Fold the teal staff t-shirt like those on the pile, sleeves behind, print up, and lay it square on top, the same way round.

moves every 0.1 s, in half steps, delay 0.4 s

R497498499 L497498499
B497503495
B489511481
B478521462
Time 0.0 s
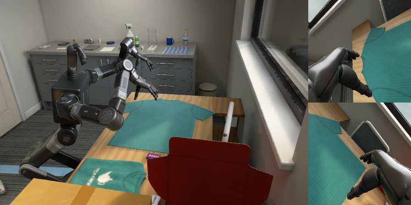C527 R480647567500600500600500506096t515488623i521606624m504606625r487607622l472604602e441644502 L472640668500600500400500494096t515512623i521394624m504394625r487393622l472396602e420646716

B469531446
B463537436
B461539433
B464536437
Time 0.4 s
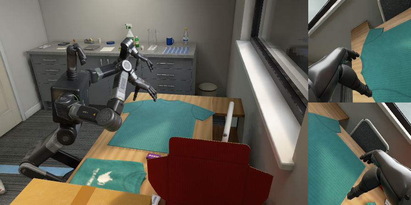C527 R475648563499600500600501501096t515488623i521606624m504606625r487607622l472604602e432644502 L472641665499600500400499499096t515512623i521394624m504394625r487393622l472396602e422646716

B470530447
B480520463
B490510482
hold
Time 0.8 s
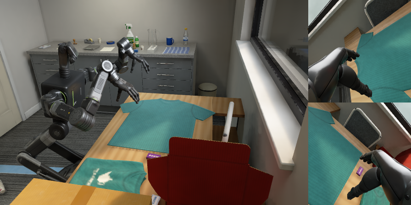C527 R449646558500600500599500483096t515488623i521606624m504606625r487607622l472604602e397644504 L465640659500600500401500517096t515512623i521394624m504394625r487393622l472396602e426646717

hold
hold
hold
hold
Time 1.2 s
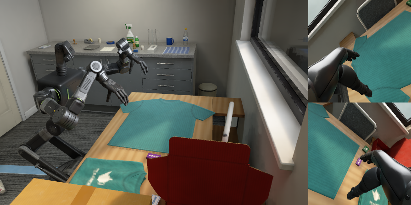C527 R441647557500600500597500476096t515488623i521606624m504606625r487607622l472604602e385645506 L463640656500600500403500524096t515512623i521394624m504394625r487393622l472396602e428646716

hold
hold
hold
R495508498t500505501i500495501m500495500r500495500l500497502 L495508504t500495501i500505501m500505500r500505500l500503502e491500515
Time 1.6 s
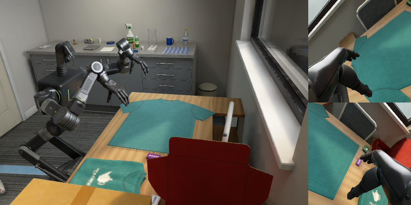C527 R441647556500600500597500477096t515488623i521606624m504606625r487607622l472604602e385644506 L464640656500600500403500524096t515512623i521394624m504394625r487393622l472396602e428646716

R490518498t500510501i500490501m500489500r500489500l500492504e485502487 L490520511t500490501i500510501m500511500r500511500l500508504e480498533
R486528498t500511501i500488501m500488500r500488500l500491504e475498479 L484530518t500489501i500512501m500512500r500512500l500509504e469498547
R486532498t500513500i500488500m500488500r500488500l501492504e469494475 L482538519t500487500i500512500m500512500r500512500l501508504e464500552
R485540496t500512500i500489500m500488500r500488500l501494503e466496474 L481546522t500488500i500511500m500512500r500512500l501506503e459502554
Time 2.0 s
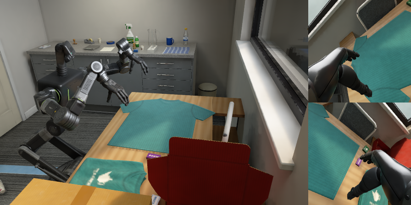C527 R441647556500600500597500477096t515489623i521604625m504605625r487605622l472604603e385645506 L464641656500600500403500524096t515511623i521396625m504395625r487394622l472396603e428646717

R485548496t500512500i500489500m500488500r500488500l500491502e463500473 L480554524t500488500i500511500m500512500r500512500l500509502e454504558
R482554495t500512500i500489500m500488500r500488500l500490502e464502475 L478558528t500494500i500502500m500502500r500506500l500508502
R482556495t500506500i500498500m500499500r500495500l500492500e468512477 L476562529t501482498i500508499m500504499r500505500l500507500
R482560495t501518498i500492499m500497499r500496500l500495499 L473568528t500497500i500503500m500503500l500499499
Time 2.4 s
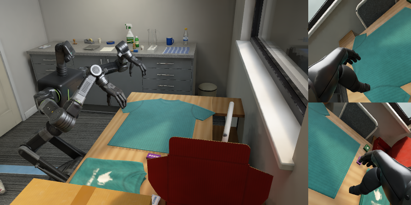C527 R439654556500600500597500477069t515505624i521588626m504589625r488589622l472594608e380644502 L461648659500600500403500524069t515495624i521412626m504411625r488410622l472406608e421646727

R483564497t500501500i500497500m500497500l499504498 L473568528t500489499i500508500m500506500r500502500l499501498
R483566497t500507499i500494499l499500499 L471572527t499506500i500499500m500502500
R483568497t499494500i500501500l500498500 L471574527500498500500t500505500l500501500
R483568497t500496500 L468576526m500499500
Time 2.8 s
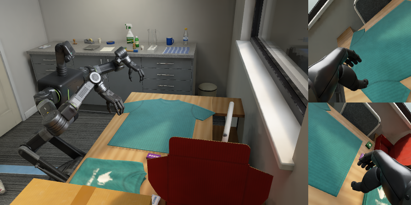C527 R436665555500600500597500477048t515518624i521580625m504582625r488579622l473580610e374646498 L457660665500600500403500524047t516481624i521420625m504418625r488419622l473417610e412650737

R485568496 L470574525
R488568497 L469574523
R488566497 L471572522
R488564499 L470570521
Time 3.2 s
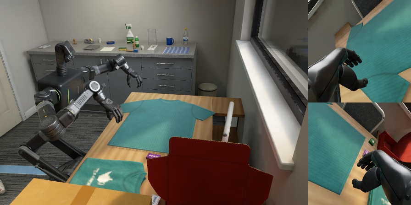C527 R433678554500600500597500477043t515519624i521576625m504577625r488578622l473580609e369652495 L452674670500600500403500523051t515486624i521420625m504420625r488419622l472417609e401652745

R488560499 L471568518
R490558498 L472564515
R493554499 L473558513
R495548498 L475552512
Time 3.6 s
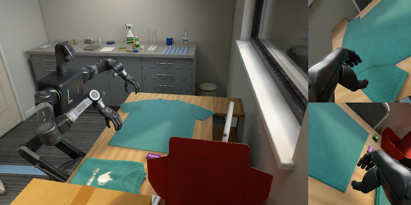C527 R431690554500600500597500477045t515517624i521577625m504577625r488578622l473579610e365658494 L446689674500600500403500523052t515486624i521419625m504419625r488419622l473417609e389651751

R495542498 L478546510
R495534498 L482540508
R496528500 L485532505
R497516499 L490518502
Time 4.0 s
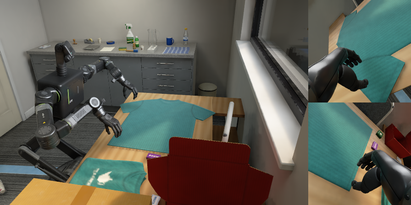C527 R430701554500600500597500477045t515517624i521577625m504577625r488578622l473579610e363663493 L441700677500600500403500523052t515486624i521419625m504419625r488419622l473417609e382649754

hold
hold
R498498501
hold
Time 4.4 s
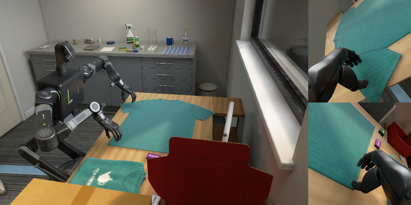C527 R429707554500600500597500477045t515517624i521577625m504577625r488578622l473579610e361665493 L439707678500600500403500523052t515486624i521419625m504419625r488419622l473417609e380648755

hold
hold
L499496498
R499496498
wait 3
R500500500
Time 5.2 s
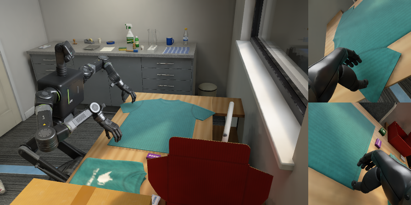C527 R429707554500600500597500477045t515517624i521577625m504577625r488578622l473579610e361665493 L439707678500600500403500523052t515486624i521419625m504419625r488419622l473417609e380648755

R500504500 L497502499
R498508501 L498508501
R498510501 L498510501
R500512500 L500510500
R500512500 L499510498
R499512498 L499512498
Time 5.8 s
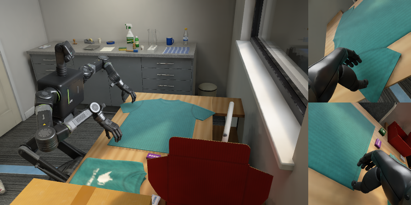C527 R429707554500600500597500477045t515517624i521577625m504577625r488578622l473579610e361665493 L439707678500600500403500523052t515486624i521419625m504419625r488419622l473417609e380648755

R499510498 L498512501
R499510498 L498510501
R500510500500498500500 L498510501
R500512500 L499510498
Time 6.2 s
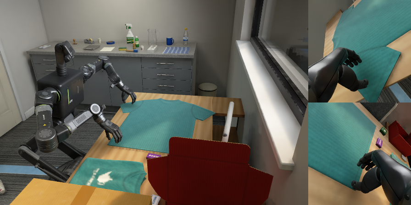C527 R429710554500600500597500477045t515517624i521577625m504577625r488578622l473579610e361667494 L439710678500600500403500523052t515486624i521419625m504419625r488419622l473417609e381648754

R500512500 L499510498
R499512498 L499510498
R499510498 L498510501
R499512498 L498512501
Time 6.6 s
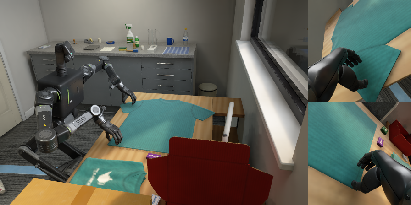C527 R430712554500600500597500477045t515517624i521577625m504577625r488578622l473579610e361667494 L439712678500600500403500523052t515486624i521419625m504419625r488419622l473417609e381649754

R500512500 L498512501
R499498498 L499498498
hold
R500498500t500500501 Lt499501501m500501501
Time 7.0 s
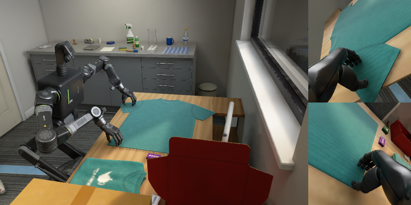C527 R430714554500600500597500478045t515517624i521577625m504577625r488578622l473579610e360668494 L439714678500600500403500523052t515486624i521419625m504419625r488419622l473417609e381649754

hold
L498498501
Ri500500501
hold
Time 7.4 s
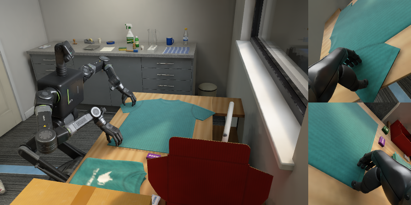C527 R430714554500600500597500478045t515516624i521577625m504577625r488578622l473579610e360668494 L439714678500600500403500523052t515486624i521419625m504419625r488419622l473417609e381650754

R499502498t500500499 L500502500
hold
R497504499 L499504498t500500499
hold
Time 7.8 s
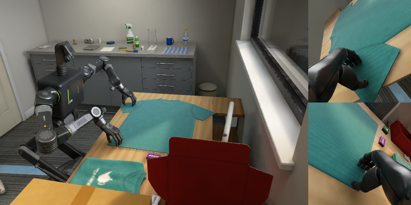C527 R430714554500600500597500477045t515517625i521577626m504577625r488578622l473579610e360668494 L439714678500600500403500523052t515487625i521420625m504420626r488419622l473417609e381649754

R500506500
Ri500500499 L498504501
Lm499499500
R497506499
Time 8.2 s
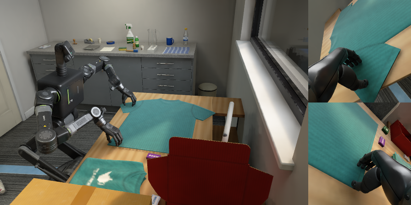C527 R430714554500600500597500477045t515517624i521577626m504577625r488578622l473579610e360668494 L439714678500600500403500523052t515487624i521420625m504420625r488419622l473417609e381650754

hold
Rt500500501
L500504500t500500501i500500501
hold
Ri501501501m500500501 Li500501501
R500506500t500505500i500496500m500495500r500495500l500497500 Lt500495500i500505500m501505500r500505500l500504500
R502506499 L502504499500500500500i500506499
R505506497t500505500i500495500m500495500r500495500l500497500 L505504497r500505500l500504500
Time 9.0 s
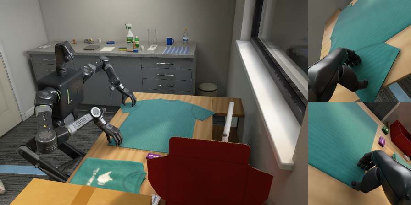C527 R430714554500600500597500477045t515517625i521577625m504577625r488578622l473579610e360668494 L439714678500600500403500523052t515486625i521420626m503419625r488419622l473417609e381649754

R505506497t500505500i500496500m500495500r500495500l500497500 L506504499t500495500i500506500m500505500r500505500l500504500
R507504497t500505499i500496500m500495500r500495500l500497500 L508504498m500505500r500505500l500504500
R505506497t500506499i500496500m500495500r500495500l500497500 L508504498i500505500r500505500l500504500
R507506497t500505500i500496500m500495500r500495500l500496500 L508504498t501495500i500506500m500505500r500505500l500504500
R505506497i500496500m500495500r500495500l500496500 L506504499t501494500i500506500m500505500r500505500l500504500
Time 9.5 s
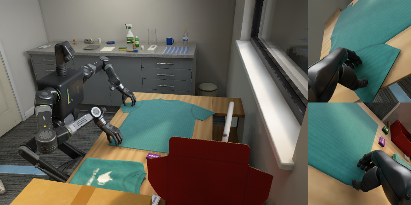C527 R430714554500600500597500478038t515520625i521573625m504573625r488573622l473576610e361668494 L439714678501600500403501523046t515484625i521424625m504424625r488424622l473421609e381650754

R505506497t500503500i500496500m500495500r500495500l500496500 L505504497i500506500m500504500r500505500l500504500
R505506497t500505500i500496500m500495500r500495500l500495500 L505504497t500494500i500506500m500505500r500505500l500504500
R505506497t500506500i500496500m500495500r500495500l500495500 L507504497t500493499i500507499m500505500r500505500l500505500
R505506497500500500500i500496500m500495500r500494500l500494500 L508504498t500493499i500507499m500505500r500505500l500505500
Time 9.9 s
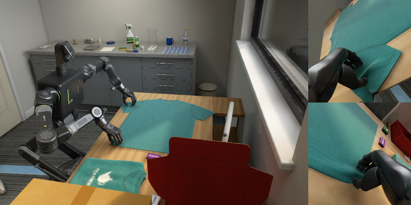C527 R432714554500600500597500478027t515525624i521567625m504567625r488566622l472572610e361668494 L440714678500600500403500523036t515481625i521430626m504430625r488431622l473427609e382651754

R505506497t500506499i500496500m500495500r500494500l500494500 L506504499t501494500i500506500m500505500r500505500l500505500
R505506497t500506499i500496500m500495500r500494500l500494500 L505504497t501495500i500505500m500505500r500505500l500506500
R505506497t500506500i500496501m500495500r500494500l500494500 L505504497t500496500i500505500m500505500r500505500l500506500
R505506497i500496500m500495500r500494500l500494500 L505504497t500495500i500506500m500505500r500505500l500506500
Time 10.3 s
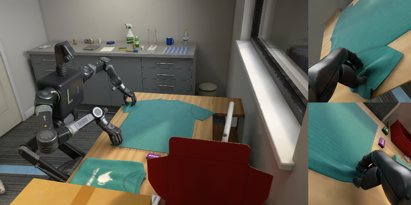C527 R433714553500600500597500477018t515529625i521563625m504561625r488560622l472566610e362668494 L442714678500600500403501523024t514475624i521437625m504436625r488437622l472432609e383651753

Rt500505500i500496500m500495500r500494499l500494499 L506504499t500494500i500506500m500505500r500505500l500506500
R501506497t500507500i500495500m500495500l501494499 L505504497t500494500i500506500m500505500r500505500l500506500
Rt500508499m500494499l501494500 L505506497t500494500i500507499m500505500r500506500l500506500
R499508498t500503499i500494499m500494499r500499500 Lt500494500i500507498m500505500r500506500l500506500
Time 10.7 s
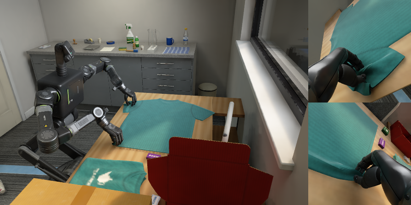C527 R434714553501600500597499478008t515534625i521557625m504556625r487552622l472558610e362668495 L443714677501600500403501523014t515471624i521443626m504442625r488443622l472439610e384652753

R499508498i500493499m500494499 L500504500t501493500m500505500l501505500
Rt500511497i500496498m500497498 L500504500t501498499m500505500
Rt502527490i499489495m501494496 Lt502483495i499508497m500504498
Rt505541481i498482491m501491494 Lt504468486i498517492m500508495
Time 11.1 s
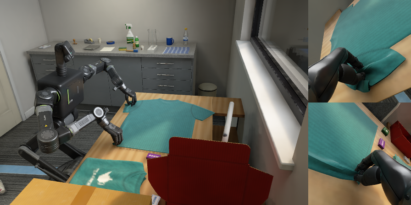C527 R434714553501600500597499478002t515536626i521554626m504552626r487548621l472551609e362668495 L444714677501600500403501523002t514466625i521449626m504447625r488450622l472447610e385653753

Rt506546476i498479489m501488494 Lt506456476i497524488m501511493
hold
Rt506544476i498476488 Lm502510494
Rt506544475m504487493
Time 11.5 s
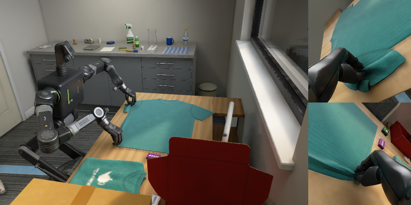C527 R434714553501600500597500478000t515535625i521550625m504550626r487547621l473549610e362668495 L444714677501600500403501523000t514464625i522450625m504450626r488453622l473451610e385653753

Lt507457476i497524487m503510494
Lm503510495
R499506498 L500502500
R499504498 L502496499
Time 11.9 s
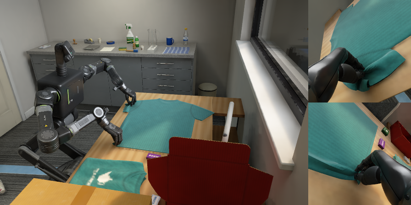C527 R434714553501600500597499478000t515538625i521553626m501550626r487547621l473549610e362668495 L444714677501600500403501523000t514463625i521451625m502452624r488453622l473451610e385653753

R501502497 L504488498
R501498497 L507480497m502511494
R502494495500502500500 L509470496
R503490497 L512466497
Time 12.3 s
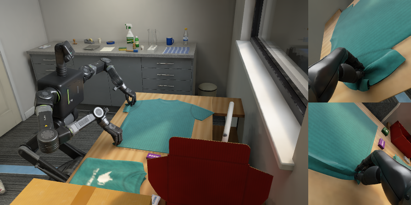C527 R434714553501600500597499478000t515538625i521553626m501550626r487547621l473549610e362668495 L444714677501600500403501523000t515462625i522450626m503451625r488453622l473451610e385653753

R503486497 L514462496
R505484497501500502500 L517462494501500502500
R507484497 L520460495
R509484496502500504500i498474487 L525458493502500504500
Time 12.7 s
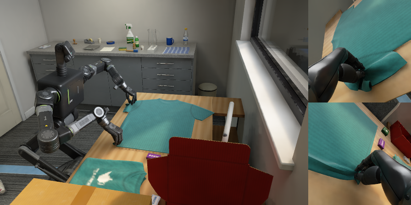C527 R435713552500600500597500477000t515538625i521553626m501550626r487547621l473549609e362668495 L446710677500600500403500523000t515462625i522450626m502453625r488453622l473451610e385652753

R509484496500500504500 L527458492500500504500
R511484495501500506500 L533458491501500506500
R514484496502500508500 L536458492502500508500
R515486495502500510500 L540462491503500507500
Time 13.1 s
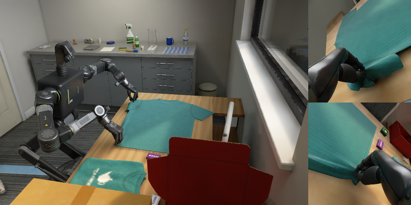C527 R436711552499600500597501477000t515539625i521553626m501550626r487547621l473549610e364667495 L450703676499600500403499523000t515462625i522450626m502453625r488453622l473451610e388653751

R514486498502500510500 L541464488503500507500
R514488496502500508500 L541470488502500508500
R514488496503500507500 L541474488502500508500
R515490495503500505500 L539478489502500508500
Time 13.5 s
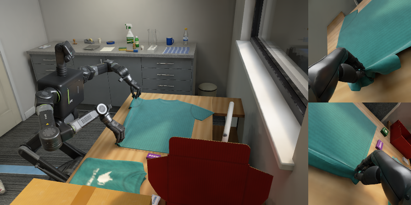C527 R439708551494600501597506477000t515539625i521553626m501550626r487547621l473549609e366665496 L456695674494600501403494523000t515462625i522450626m502453625r488453622l473451610e396656748

R515492495503500505500 L541480490503500505500
R514494496501500506500 L540482491503500505500
R514494496501500506500 L537486490502500504500
R512494497 L535488490502500504500
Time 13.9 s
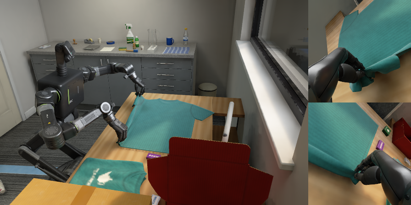C527 R442706551489599503597512477000t515539625i521553626m501550626r487547621l473549609e369664497 L464690672489599502403488523000t515462625i522450626m502453625r488453622l473451610e405659742

R512496497502500504500 L533490491502500504500
R509496496 L528492494502500504500
R507496497502500504500 L522494494e518494483
L512496497501500502500
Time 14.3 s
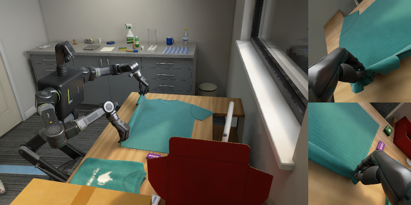C527 R444705550485599503596516477000t515539625i521553626m501550626r487547621l473549609e372663498 L472688671485599503404485523000t515462625i522450626m502453625r488453622l473451610e411660736

R500498500 L504496498
hold
hold
hold
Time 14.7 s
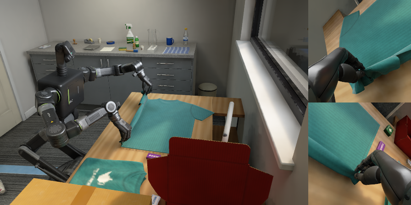C527 R446705550483598504596518477000t515539625i521553626m501550626r487547621l473549609e373663499 L476687670483598504404483523000t515462625i522450626m502453625r488453622l473451610e415659733

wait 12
R502498499499500503500 L507498497501500502500
R504498498500500504500 L515500495502500504500
R507498497501500506500 L525502493501500506500
R509500496502500508500 L530504493501500506500
R512498497502500510500 L533506491502500508500
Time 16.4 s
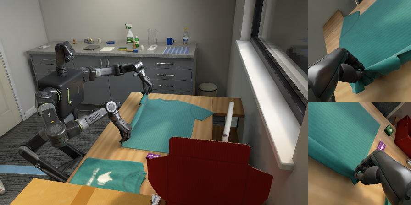C527 R446705550483598504596518477000t515539625i521553626m501550626r487547621l473549609e373663499 L476687670483598504404482523000t515462625i522450626m502453625r488453622l473451610e415659732

R514500496503500512500 L536508492503500507500
R515500495504500514500 L540512491504500509500
R517500494504500514500 L540514491502500510500
R515500495503500516500 L540516491502500510500
